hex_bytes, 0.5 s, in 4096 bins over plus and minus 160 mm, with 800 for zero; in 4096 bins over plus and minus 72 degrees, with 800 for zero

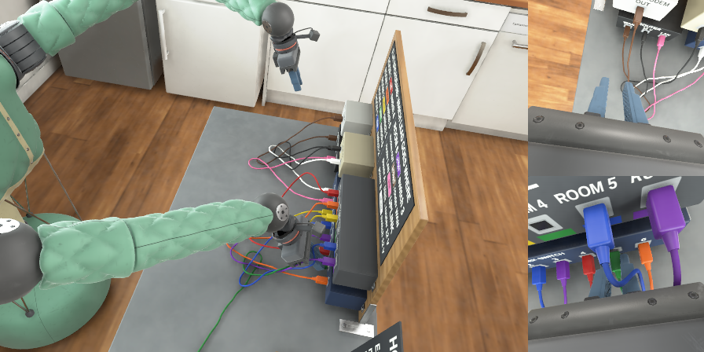R 205 849 528, 66 74 -11, -17 0 -99, 14. L 159 688 1050, 39 92 -6, -16 0 -99, 22. Camera 902, 6 72 69, 100 -8 0

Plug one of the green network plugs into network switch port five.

7EF7FE8018027F7804C838087FA80F800800800CCE
